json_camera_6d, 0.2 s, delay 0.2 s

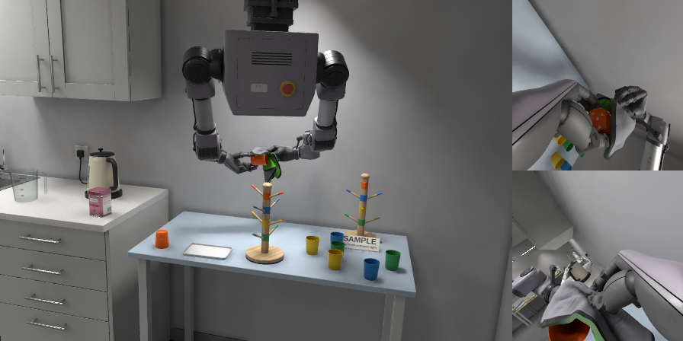R 38 -68 2136, -86 34 -38, -48 -30 82, 1, tips 17 33 125, 21 51 126, 5 48 125, -12 43 55, -28 40 51. L -8 -49 2089, 98 -13 -18, -22 -67 -71, 42, tips 15 -17 125, 23 -74 126, 5 -74 126, -12 -43 56, -28 -40 51. Base. Camera 1568, 3 -98 -22
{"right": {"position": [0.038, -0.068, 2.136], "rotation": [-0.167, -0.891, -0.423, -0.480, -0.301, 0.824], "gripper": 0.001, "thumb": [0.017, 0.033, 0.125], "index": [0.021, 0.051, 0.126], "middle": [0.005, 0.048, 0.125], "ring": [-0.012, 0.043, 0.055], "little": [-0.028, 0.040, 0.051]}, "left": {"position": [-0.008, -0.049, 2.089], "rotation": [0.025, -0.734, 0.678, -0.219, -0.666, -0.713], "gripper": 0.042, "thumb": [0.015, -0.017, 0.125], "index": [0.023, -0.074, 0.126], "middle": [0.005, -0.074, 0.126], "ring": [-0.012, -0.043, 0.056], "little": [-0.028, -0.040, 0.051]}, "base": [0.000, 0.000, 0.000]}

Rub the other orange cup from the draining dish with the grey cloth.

{"right": {"position": [0.042, -0.025, 2.127], "rotation": [-0.062, -0.946, 0.318, -0.399, 0.315, 0.861], "gripper": 0.000, "thumb": [0.018, 0.056, 0.117], "index": [0.020, 0.037, 0.120], "middle": [0.005, 0.037, 0.119], "ring": [-0.012, 0.043, 0.056], "little": [-0.028, 0.040, 0.051]}, "left": {"position": [-0.008, -0.050, 2.090], "rotation": [-0.031, -0.886, 0.462, -0.215, -0.445, -0.869], "gripper": 0.027, "thumb": [0.018, -0.050, 0.116], "index": [0.022, -0.057, 0.122], "middle": [0.005, -0.058, 0.120], "ring": [-0.012, -0.043, 0.056], "little": [-0.028, -0.040, 0.051]}, "base": [0.000, 0.000, 0.000]}
